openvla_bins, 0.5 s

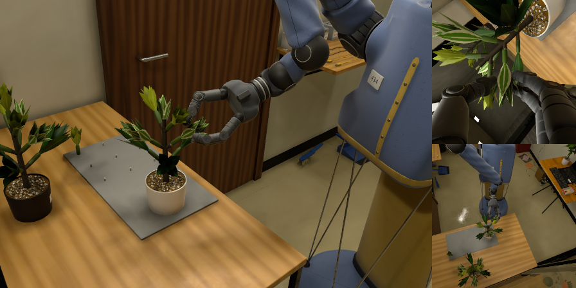R -54 -40 1006, -85 50 -17, 52 85 -9, 25, tips 0 -23 176, 15 23 178, -15 25 178. Base. Camera 772, 4 -85 -53

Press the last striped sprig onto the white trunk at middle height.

125 130 131 128 128 128 16 128 128 128 128 128 128 128 128 128 128 128 128
